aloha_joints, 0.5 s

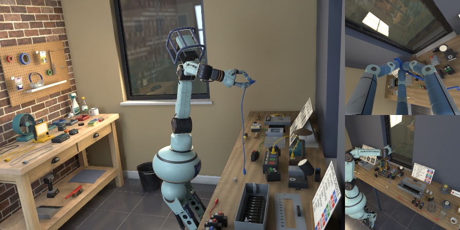R joints 57 6 80 75 87 91, 459 -237 584, 81 46 -35, -30 -18 -94, 8, tips 0 -16 147, 9 3 143, -9 3 144. Torso joints 289. Base. Camera 695 -1974 908, -35 90 -26, 94 34 -10
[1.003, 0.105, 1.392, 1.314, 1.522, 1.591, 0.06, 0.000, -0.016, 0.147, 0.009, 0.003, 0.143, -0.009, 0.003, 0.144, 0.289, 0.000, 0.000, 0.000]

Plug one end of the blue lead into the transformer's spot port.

[0.895, -0.002, 1.775, 1.349, 1.357, 1.350, 0.00, 0.000, -0.016, 0.147, -0.001, 0.002, 0.138, 0.000, 0.003, 0.140, 0.289, 0.000, 0.000, 0.000]
